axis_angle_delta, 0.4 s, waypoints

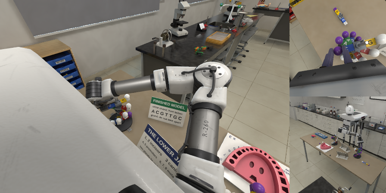R 405 514 185, 24 48 -85, 93 -35 6, 28. Base. Head 44 43. Camera 228 55 662, 53 51 -68, 69 -72 0

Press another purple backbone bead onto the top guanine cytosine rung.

position: 0.0 -0.1 -2.0; rotation: -0.81 0.59 0.02 1.9; gripper: 1.8
base: 0.0 0.0 0.0
